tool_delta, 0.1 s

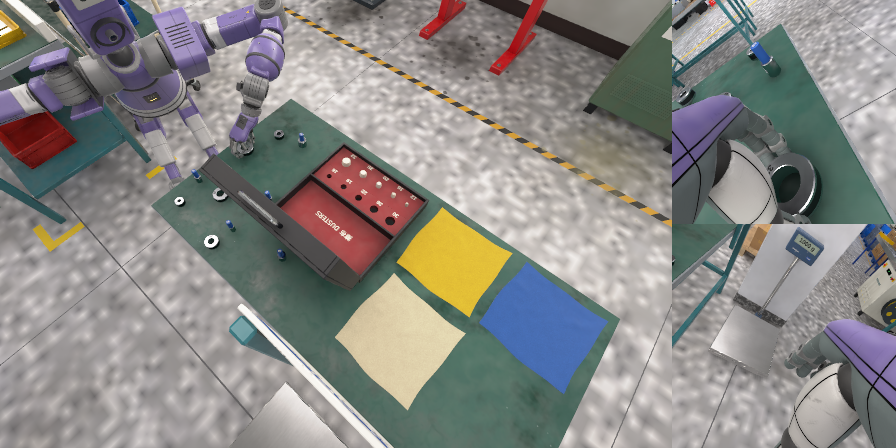R -881 677 434, 0 100 0, 64 0 -77, 96, tips 15 -12 123, 21 106 124, 4 106 125, -13 107 122. L -330 904 763, 0 100 0, 58 0 81, 51, tips 15 -15 124, 23 -81 125, 6 -80 125, -10 -41 58. Base. Camera 919, -1 89 45, 100 1 0

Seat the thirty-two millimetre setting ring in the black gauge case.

L500500495500500500485t501480496i499511499m500510498r500499499
